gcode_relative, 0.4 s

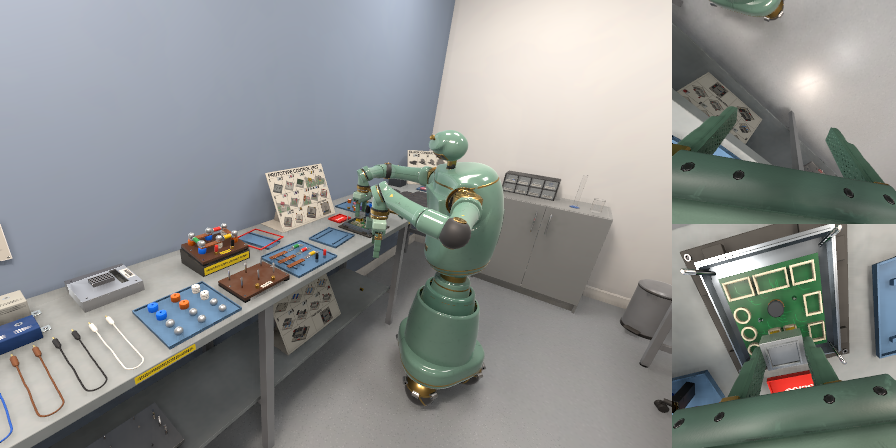R 486 -185 74, 2 -1 -100, 55 84 0, 46. L 433 331 123, 1 0 -100, -1 100 0, 110. Base. Camera 535 1407 627, 4 -93 -37, -100 -7 7

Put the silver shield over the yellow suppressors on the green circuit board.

T1 G91 G1 X0.1 Y0.3 Z-10.6 A0.0 B0.0 C0.0 S35.6
